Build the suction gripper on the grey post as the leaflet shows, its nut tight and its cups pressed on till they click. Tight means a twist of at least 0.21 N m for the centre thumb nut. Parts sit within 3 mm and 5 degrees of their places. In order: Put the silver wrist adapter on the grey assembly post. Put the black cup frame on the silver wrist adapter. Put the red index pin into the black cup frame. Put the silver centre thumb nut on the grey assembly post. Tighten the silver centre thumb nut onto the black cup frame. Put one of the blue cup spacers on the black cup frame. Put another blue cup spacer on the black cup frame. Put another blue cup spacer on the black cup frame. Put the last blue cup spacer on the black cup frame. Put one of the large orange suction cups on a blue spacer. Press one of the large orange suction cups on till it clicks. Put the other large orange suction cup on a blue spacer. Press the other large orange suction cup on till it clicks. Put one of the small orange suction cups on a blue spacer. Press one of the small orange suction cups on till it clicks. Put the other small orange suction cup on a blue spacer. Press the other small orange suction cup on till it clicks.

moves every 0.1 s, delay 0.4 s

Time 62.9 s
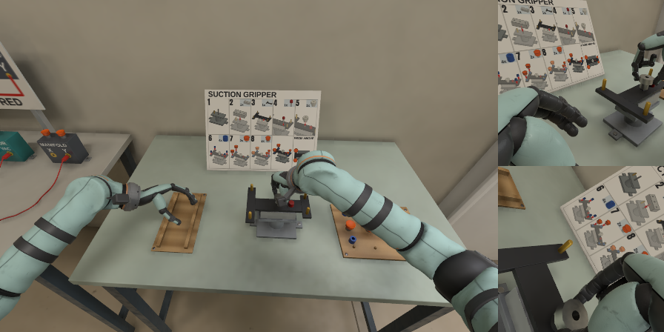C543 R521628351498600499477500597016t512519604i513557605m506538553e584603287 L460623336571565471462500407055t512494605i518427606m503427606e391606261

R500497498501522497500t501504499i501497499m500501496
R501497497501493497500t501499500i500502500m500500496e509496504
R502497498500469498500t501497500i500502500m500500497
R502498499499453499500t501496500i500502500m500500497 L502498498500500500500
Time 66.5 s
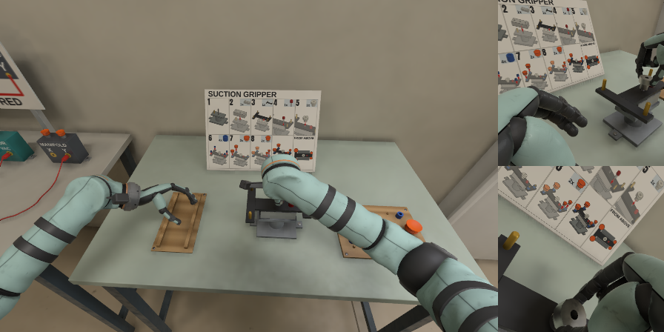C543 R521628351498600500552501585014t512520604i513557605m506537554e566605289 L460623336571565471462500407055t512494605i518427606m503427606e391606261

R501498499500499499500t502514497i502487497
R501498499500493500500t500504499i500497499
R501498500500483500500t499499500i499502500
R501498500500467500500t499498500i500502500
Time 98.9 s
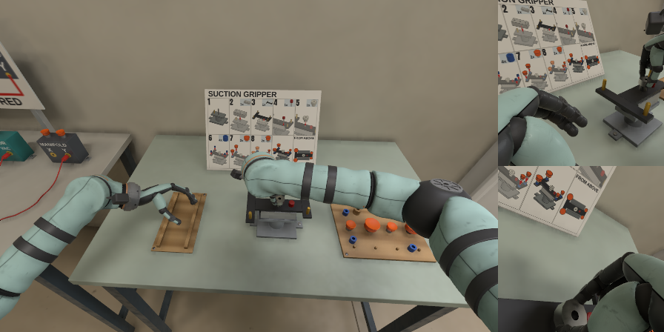C543 R521629351500600500567499574012t513522604i513557605m506537556e574577304 L460623336571565471462500407055t512494605i518427606m503427606e391606261

Rt501508498i501494499
Rt501506499i501496500
R502499498500495500500t500503500i500498500
R502500498500487500500t500501500i500499500m500499501
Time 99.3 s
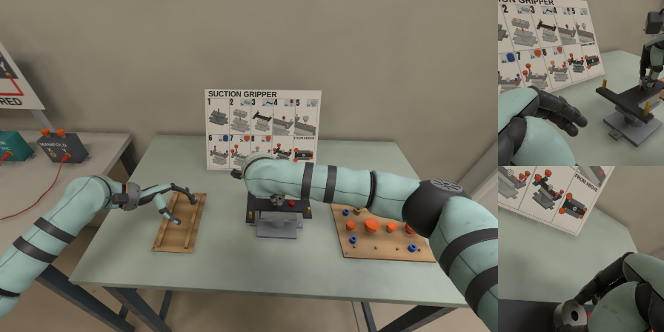C543 R521629351500600500567499574013t513521604i513557605m506538553e574576304 L460623336571565471462500407055t512494605i518427606m503427606e391606261

R501501499500474500500t499500500i499500500
R501500499499460500500t499499499i500501499
R501499498499451500500t499498499i500502499
R502499498500448501500t499497500i500503500
R501499499500447501500t499495500i500505500m500500503e535491487
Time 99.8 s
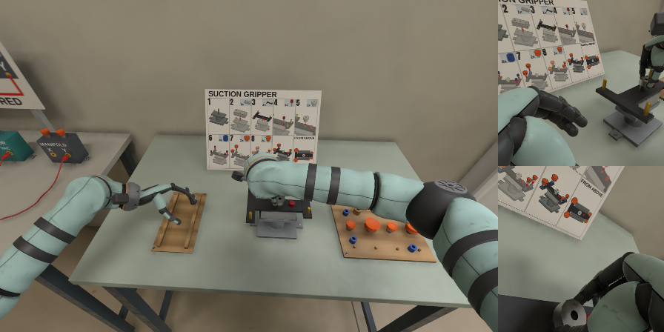C543 R522629351501600500556499583015t514520605i513558606m506538553e579578302 L460623336571565471462500407055t512494605i518427606m503427606e391606261

R500498499500448501500t499496500m500500505
R501498499500448501500t500498500i501502500m500500505
R501498499499447501500m500500505
R501498500499448501500m500499504
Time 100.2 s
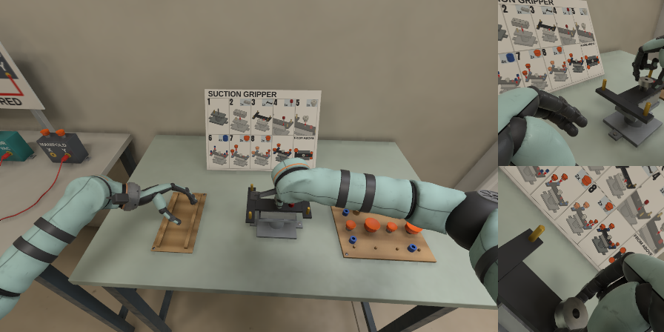C543 R521630351501600499487501599019t513518604i512561605m506537554e594576297 L460623336571565471462500407055t512494605i518427606m503427606e391606261

R501497501500449502500
R500497500500448502500
R499498499499448501500
R499498499499448501500t498499500
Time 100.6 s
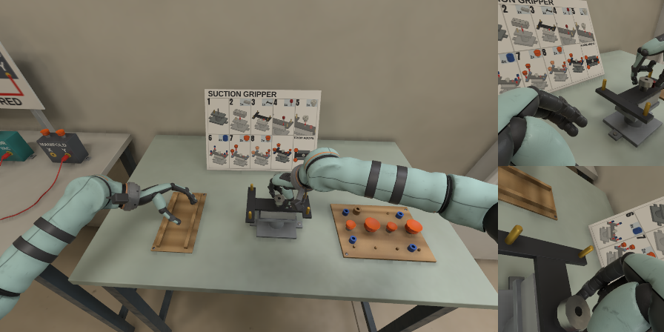C543 R522629351502600500420502560023t513515604i513564605m506537560e598571296 L460623336571565471462500407055t512494605i518427606m503427606e391606261

R499498499499448501500
R499498498499461501500
R499498498500482500500
hold
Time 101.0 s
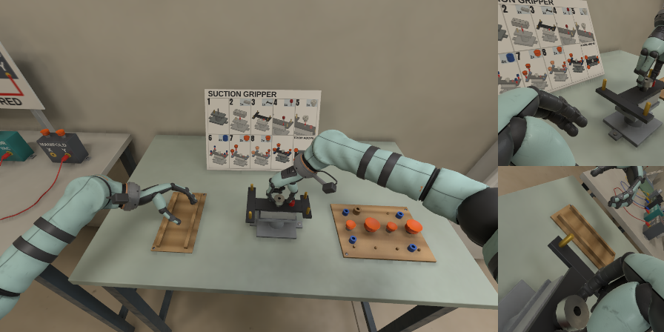C543 R522629351501600500400501496021t514516604i513563605m506536562e590575299 L460623336571565471462500407055t512494605i518427606m503427606e391606261

hold
Rt500505500i499496500
hold
Ri499496500
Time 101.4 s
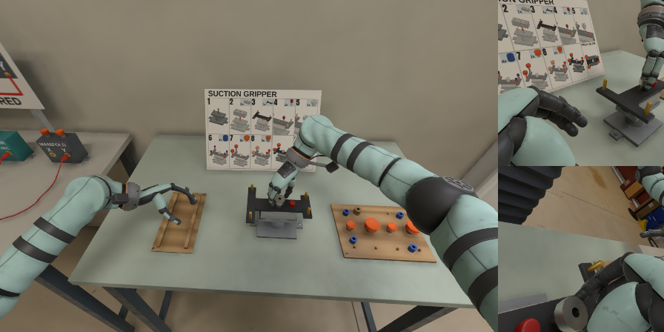C543 R521629351499600500417499445022t512515604i513563605m506536562e575575303 L460623336571565471462500407055t512494605i518427606m503427606e391606260

Rt500504500i500495500
R501498498t500504500i501500500
Rt500501500i500498500
Rt502516495i503483495m500500499
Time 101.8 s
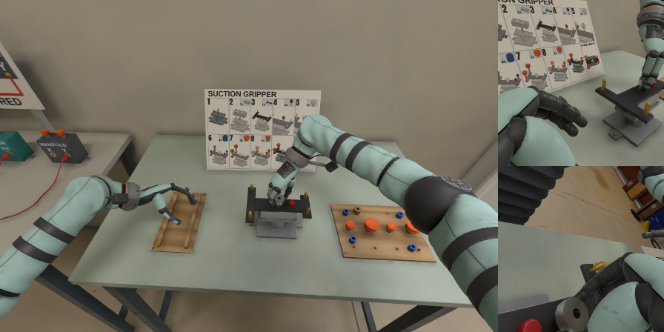C543 R521629351499600500417500445017t512519604i512561605m506536562e574575304 L460623336571565471462500407055t512494605i518427606m503427606e391606261

Rt504530488i505469487m500500497
Rt505537481i507462480
Rt505533485i505467484m500500497
R501498499500511500500t506535482i507465481m500500497
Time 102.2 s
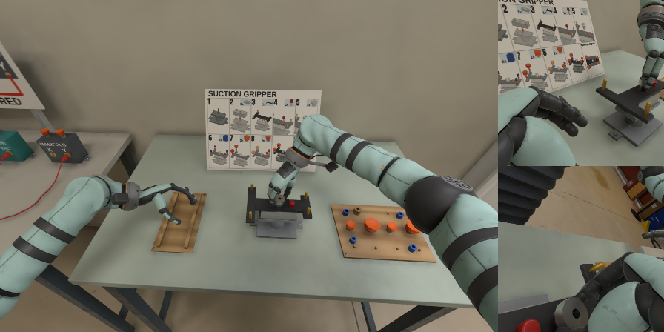C543 R521629351500600500417500445015t512520605i513560606m506536562e575575304 L460623336571565471462500407055t512494605i518427606m503427606e391606261

R501498499500527500500
R501498498500537500500t504529488i504470487m500500497
R501498498501540500500t502521492i504477491
R501498499501540501500t502525490i504474489m500500497e533494488
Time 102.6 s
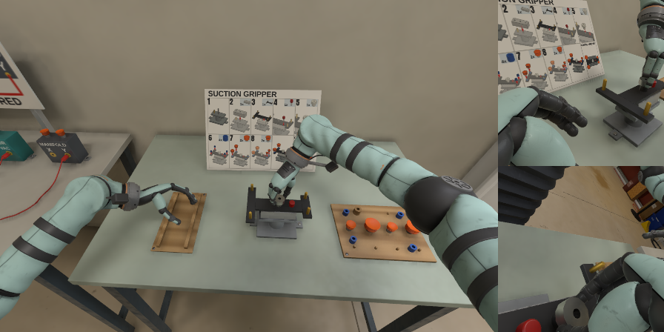C543 R521629351500600500416500446011t512523604i513557605m506536559e577575303 L460623336571565471462500407055t512494605i518427606m503427606e391606260

R501498499500541501500t504529488i503470487
R501498498500541501500t506532485i502467484m500501498
R501498499501540501500t509535482i503464480
R501498499501529501500
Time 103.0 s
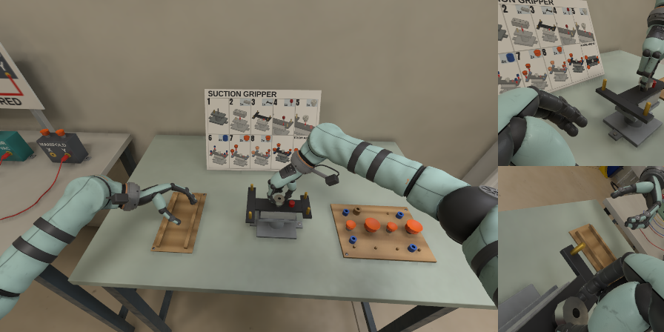C543 R521629351501600500400501499012t512523604i516557605m506536555e592575298 L460623336571565471462500407055t512494605i518427606m503427606e391606260

R501498500501513501500i505465481m500501499
hold
hold
R501498500500502500500
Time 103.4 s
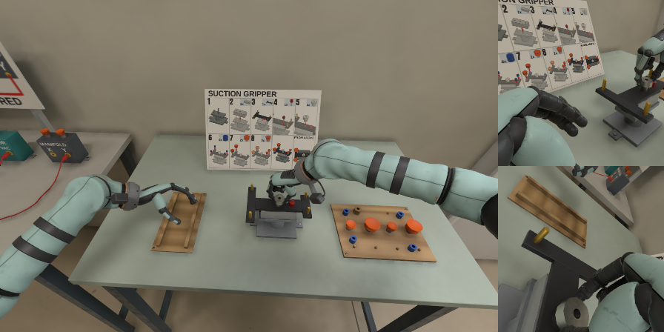C543 R521629351500600500413500550011t509523604i515557605m506537553e599570297 L460622336571565471462500407055t512494605i518427606m503427606e391606261

R501498499499512499500t510536482
R502498499500522499500
R501498499500527500500
R501498499500528500500
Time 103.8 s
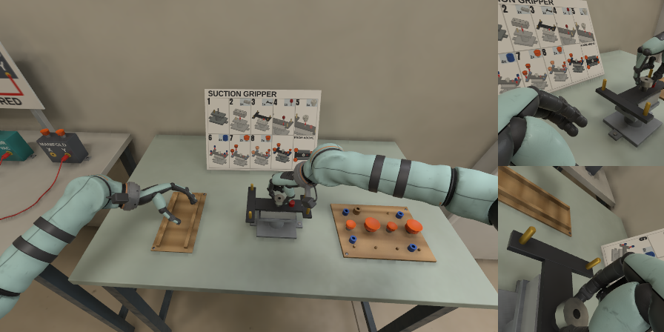C543 R521629351499600501420499560012t510523604i514557605m506538552e599569296 L460622336571565471462500407055t512494605i518427606m503427606e391606261

R502498500501529500500t512536482
R502498500501529501500
R500497499500528501500
R498498497500526500500t511536481i506468483
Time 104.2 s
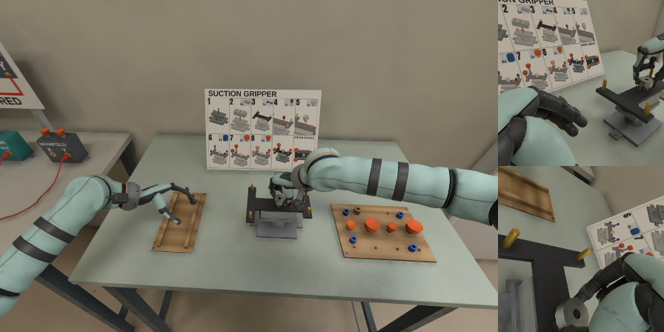C543 R521629351500600500442500582012t509523604i514557605m506538552e598570297 L460622336571565471462500407055t512494605i518427606m503427606e391606261

R497498497500516500500
R495497496500506500500
Rt508528485
R490497496t508531484i506469482
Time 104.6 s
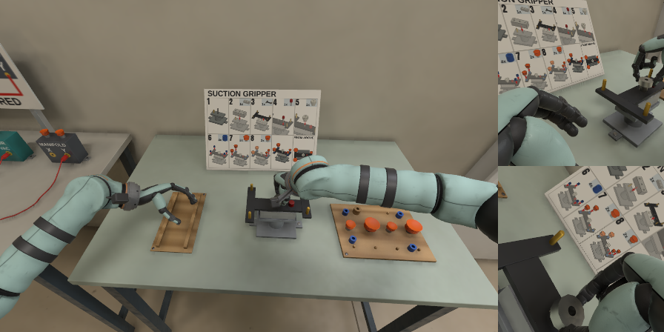C543 R522629351500600500481500598010t509523603i513554604m506538552e593572298 L460622336571565471462500407055t512494605i518427606m503427606e390606260

Rt507523489i505476488
Rt501497502i501493497
Rt499482507i500503500
Ri499504500
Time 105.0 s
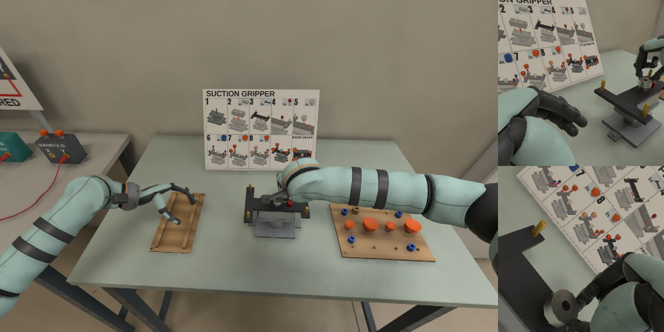C543 R522629351500600501492499600000t508532601i514549603m506538552e591572298 L459622336570565471462500407055t512494605i518427606m503427606e389606260

Rt501481507i500503500
Rt501480507i500502500
Rt502472509i500507501m500500501
Rt502461509i499512501m500498503
